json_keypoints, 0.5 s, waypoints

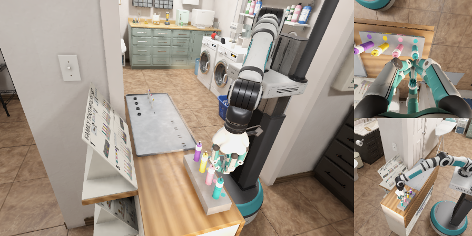R 562 499 182, 0 -1 -100, 80 60 -1, 8, tips 0 -12 147, 11 -4 147, 7 10 146, -7 10 147, -12 -4 147. Base. Camera 902 851 632, -35 -77 -53, -93 37 9
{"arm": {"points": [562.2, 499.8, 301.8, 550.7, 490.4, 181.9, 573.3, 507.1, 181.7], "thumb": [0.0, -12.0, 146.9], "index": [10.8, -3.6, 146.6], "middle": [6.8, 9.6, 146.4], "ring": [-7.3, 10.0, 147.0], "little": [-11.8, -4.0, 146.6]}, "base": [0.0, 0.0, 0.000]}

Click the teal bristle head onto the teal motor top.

{"arm": {"points": [561.7, 507.6, 285.9, 553.8, 501.5, 165.9, 569.9, 513.4, 165.9], "thumb": [0.0, -2.2, 141.5], "index": [-1.0, 0.5, 139.7], "middle": [1.8, -1.4, 140.4], "ring": [-0.8, -2.6, 139.0], "little": [0.6, -0.1, 139.1]}, "base": [-0.2, -0.2, 0.000]}
